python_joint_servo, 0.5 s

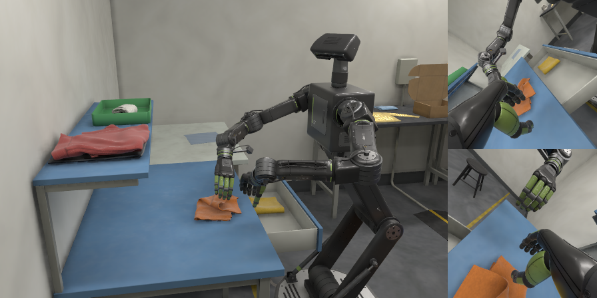R joints 68 5 -77 68 -97 48 143, 520 147 924, 15 13 -98, 4 99 14, 50, tips 15 14 124, 21 79 125, 4 80 125, -13 80 122, -28 82 109. L joints 51 68 -55 90 126 -71 -88, 443 290 967, 14 -24 -96, 7 97 -24, 46, tips 15 -16 124, 21 -78 125, 4 -77 126, -13 -78 121, -28 -80 110. Torso joints 468. Base. Camera 725 1529 1574, -13 -94 -31, -99 15 -1
right.servo_j([1.179, 0.094, -1.346, 1.185, -1.688, 0.836, 2.496])
right.gripper.move(0.050)
right.move_thumb(0.015, 0.014, 0.124)
right.move_index(0.021, 0.079, 0.125)
right.move_middle(0.004, 0.080, 0.125)
right.move_ring(-0.013, 0.080, 0.122)
right.move_little(-0.028, 0.082, 0.109)
left.servo_j([0.889, 1.186, -0.963, 1.572, 2.193, -1.239, -1.535])
left.gripper.move(0.046)
left.move_thumb(0.015, -0.016, 0.124)
left.move_index(0.021, -0.078, 0.125)
left.move_middle(0.004, -0.077, 0.126)
left.move_ring(-0.013, -0.078, 0.121)
left.move_little(-0.028, -0.080, 0.110)
torso.move(0.468)
base.move(0.000, 0.000, 0.000)

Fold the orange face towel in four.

right.servo_j([1.182, 0.250, -1.349, 1.426, -1.728, 0.860, 2.615])
right.gripper.move(0.043)
right.move_thumb(0.015, 0.018, 0.124)
right.move_index(0.021, 0.078, 0.125)
right.move_middle(0.004, 0.079, 0.125)
right.move_ring(-0.013, 0.079, 0.122)
right.move_little(-0.027, 0.081, 0.109)
left.move_index(0.021, -0.077, 0.125)
left.move_middle(0.004, -0.078, 0.126)
left.move_ring(-0.013, -0.077, 0.121)
left.move_little(-0.028, -0.079, 0.110)
